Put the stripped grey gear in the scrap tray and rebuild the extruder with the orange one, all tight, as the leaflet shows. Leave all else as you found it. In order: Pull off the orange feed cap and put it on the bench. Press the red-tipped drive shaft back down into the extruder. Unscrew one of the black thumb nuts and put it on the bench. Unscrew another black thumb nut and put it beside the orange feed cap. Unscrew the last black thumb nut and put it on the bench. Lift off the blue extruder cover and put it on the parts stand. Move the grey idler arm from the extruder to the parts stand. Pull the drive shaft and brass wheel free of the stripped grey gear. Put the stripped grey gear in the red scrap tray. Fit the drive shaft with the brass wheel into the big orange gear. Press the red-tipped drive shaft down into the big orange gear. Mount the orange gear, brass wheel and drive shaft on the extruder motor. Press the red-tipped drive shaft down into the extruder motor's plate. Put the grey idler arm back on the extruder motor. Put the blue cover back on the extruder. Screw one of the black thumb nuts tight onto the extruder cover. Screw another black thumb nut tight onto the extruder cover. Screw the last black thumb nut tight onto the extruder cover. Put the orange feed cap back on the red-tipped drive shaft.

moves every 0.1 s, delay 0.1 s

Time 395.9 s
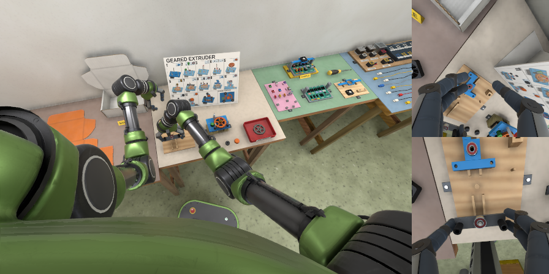C564 R457694343502600501597498524082t500450646i512549647m488549647e523637275 L436684386511599513565483574042t500530646i512471647m488471647e439651284 E513563

R547469512
R554478514
R558485515499500500500
R560492516
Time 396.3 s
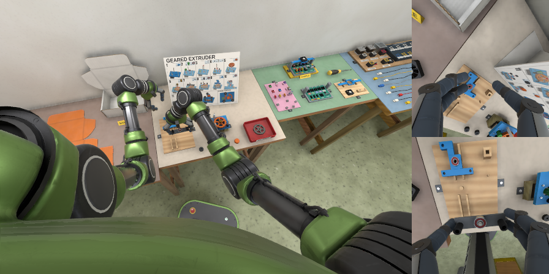C564 R469685346501600501597498524082t500450646i512549647m488549647e528639275 L436684386511599513565483574042t500530646i512471647m488471647e439651284 E513563

R561495516
R562498517
R563499517499501499500
R563499517
